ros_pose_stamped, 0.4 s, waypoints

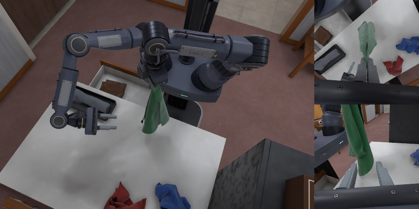R 482 -186 1015, -42 87 -27, 91 42 -7, 40. L 391 -44 1276, 0 0 -100, 68 73 0, 2. Base. Camera 800 98 1940, -45 -13 -88, -36 93 5
right_pose: {position: {x: 0.4821, y: -0.1864, z: 1.0147}, orientation: {x: -0.445, y: -0.660, z: -0.303, w: 0.524}}
right_gripper: {position: 0.0396}
left_pose: {position: {x: 0.3906, y: -0.0441, z: 1.2762}, orientation: {x: 0.368, y: 0.930, z: 0.002, w: 0.002}}
left_gripper: {position: 0.0020}
base: {forward: 0.0000, left: 0.0000, turn_left: 0.000}

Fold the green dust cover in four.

right_pose: {position: {x: 0.4808, y: -0.1730, z: 1.0018}, orientation: {x: -0.333, y: -0.668, z: -0.296, w: 0.595}}
left_pose: {position: {x: 0.3832, y: -0.0574, z: 1.2742}, orientation: {x: 0.493, y: 0.870, z: 0.002, w: 0.001}}
left_gripper: {position: 0.0004}
base: {forward: -0.0001, left: 0.0000, turn_left: 0.000}
